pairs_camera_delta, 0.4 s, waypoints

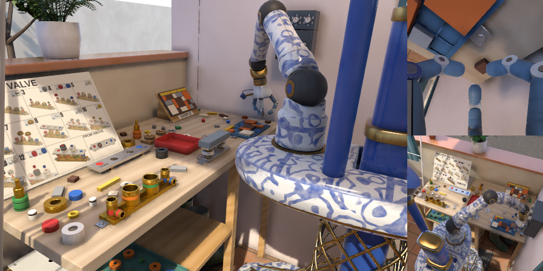R 288 -94 1447, 20 93 32, 33 -37 87, 31, tips 0 -23 133, 21 12 132, -20 12 132. Base. Camera 1193, 3 -95 -32

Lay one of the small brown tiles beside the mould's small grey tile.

position x=+21 y=+10 z=+19 rotation rx=+3.3 ry=+13.1 rz=+4.1 grip=+1 thumb thumb_x=+0 thumb_y=+0 thumb_z=+0 index index_x=+0 index_y=+0 index_z=+0 middle middle_x=+0 middle_y=+0 middle_z=+0 | base forward=+0 left=+0 turn_left=+0.0
